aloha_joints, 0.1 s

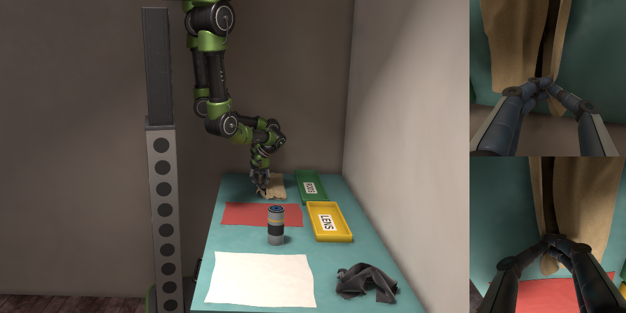R joints -34 -1 78 28 -103 48, 322 -6 840, 4 -1 -100, 97 -25 4, 0, tips 0 -8 145, 12 2 147, -12 4 147. L joints -10 -3 82 -3 -113 -5, 373 176 844, 8 -2 -100, -96 25 -9, 0, tips 0 8 144, 12 -3 146, -12 -3 146. Torso joints 812. Base. Camera -136 -1674 1491, 19 94 -28, 98 -20 -1
[-0.171, -0.052, 1.423, -0.054, -1.979, -0.089, 0.00, 0.000, 0.008, 0.144, 0.012, -0.003, 0.146, -0.012, -0.003, 0.146, -0.586, -0.009, 1.356, 0.485, -1.793, 0.840, 0.00, 0.000, -0.008, 0.145, 0.012, 0.002, 0.147, -0.012, 0.004, 0.147, 0.812, 0.000, 0.000, 0.000]

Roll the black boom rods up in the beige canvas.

[-0.168, -0.075, 1.439, -0.056, -1.970, -0.091, 0.00, 0.000, -0.013, 0.133, 0.012, 0.013, 0.137, -0.012, 0.013, 0.137, -0.606, -0.023, 1.365, 0.489, -1.775, 0.853, 0.00, 0.000, 0.016, 0.132, 0.012, -0.018, 0.137, -0.012, -0.015, 0.137, 0.812, 0.000, 0.000, 0.000]
